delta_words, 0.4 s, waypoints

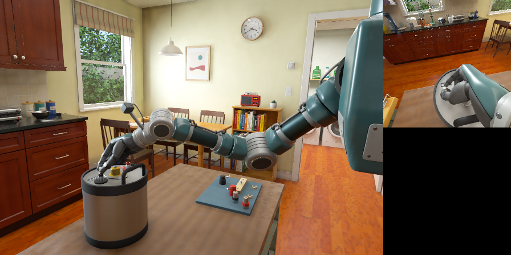R -257 257 680, -54 75 -39, -59 0 81, 3, tips 15 34 125, 16 59 126, 7 45 63, -10 43 56, -22 42 51. Base. Camera 1310, 0 19 98, 100 -2 0

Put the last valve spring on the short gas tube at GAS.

R right 19 up 32 away 13 cw 2 open 6t500495500i499505500m500499507r500498508l501498506
